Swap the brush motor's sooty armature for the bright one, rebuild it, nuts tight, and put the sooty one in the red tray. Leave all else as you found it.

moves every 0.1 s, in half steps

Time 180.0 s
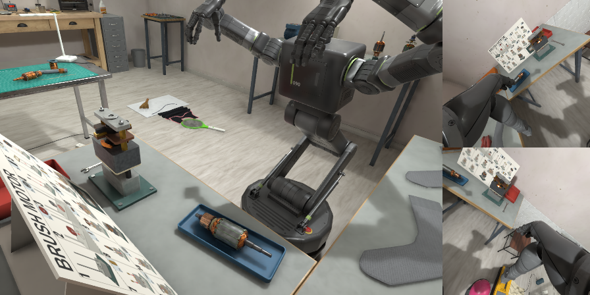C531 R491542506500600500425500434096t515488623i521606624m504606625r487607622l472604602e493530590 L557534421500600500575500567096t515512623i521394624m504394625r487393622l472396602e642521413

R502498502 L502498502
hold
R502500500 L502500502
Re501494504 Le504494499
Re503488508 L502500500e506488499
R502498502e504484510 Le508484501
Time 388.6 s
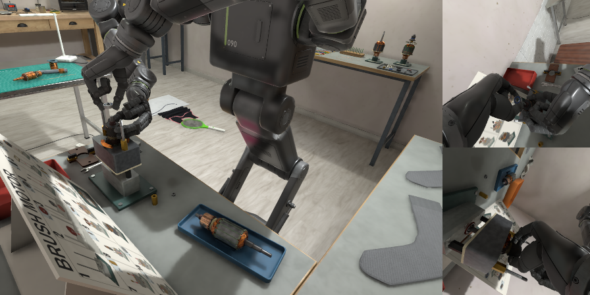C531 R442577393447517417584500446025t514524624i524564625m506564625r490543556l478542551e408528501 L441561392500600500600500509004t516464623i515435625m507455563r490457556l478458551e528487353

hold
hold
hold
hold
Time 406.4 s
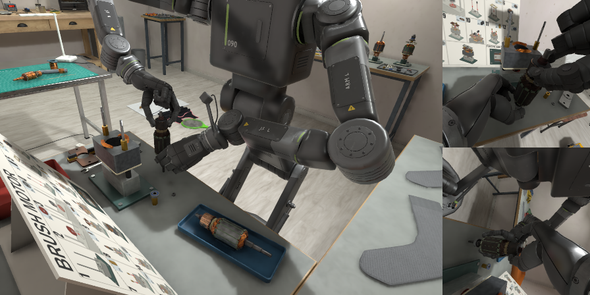C531 R465580412516572432598498522025t515527624i524567625m507567625r490543556l478542551e408500495 L467606409445567550568500574017t515476624i516431625m506457574r490460566l479461560e565558349

L490500504495500505500
L493500505
L498500502498500502500
hold
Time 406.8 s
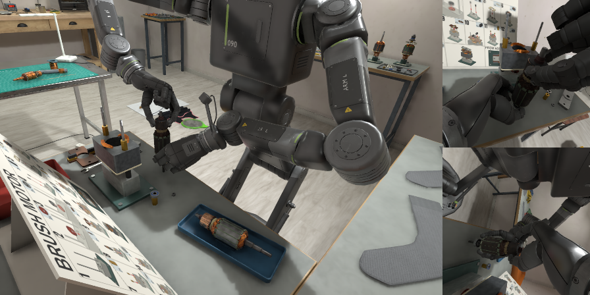C531 R465580412516572432598498522025t515527624i524567625m507567625r490543556l478542551e408500495 L466606409444567549568503574017t515476624i516431625m506457574r490460566l479461560e564560350

hold
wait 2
Lt500497500i500502500
Lt500495500i500504500
hold
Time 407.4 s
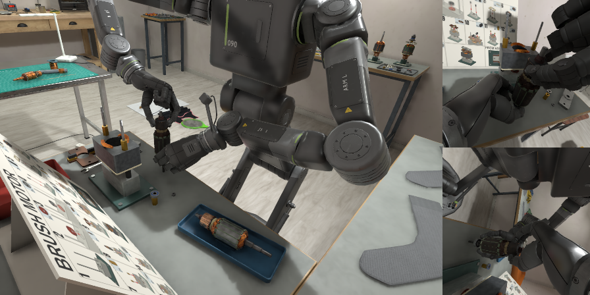C531 R465580412516572432598498522025t515527624i524567625m507567625r490543556l478542551e408500495 L466607409444567549568503574014t515473624i516432625m506457574r490460566l479461560e564560350

Lt500496500i500505500
Lt500496500i500505500
Lt500499500i500502500
Lt500489497i501511497m500500499r500500499l500500499
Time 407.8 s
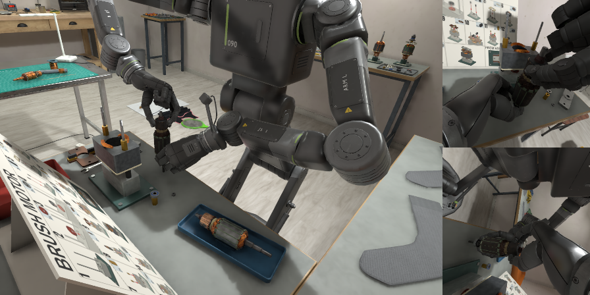C531 R465580412516572432598498522025t515527624i524567625m507567625r490543556l478542551e408500495 L466607409444567549568503574007t516469624i516438625m506457574r490460566l479461560e564560350

Lt500499500i500502500m500500501r499500500l501500500
Lt501492498i501508498m500500499r500500499l500500499
Lt501486495i502515494m500500497r500500497l501500497
Lt501486495i502514494
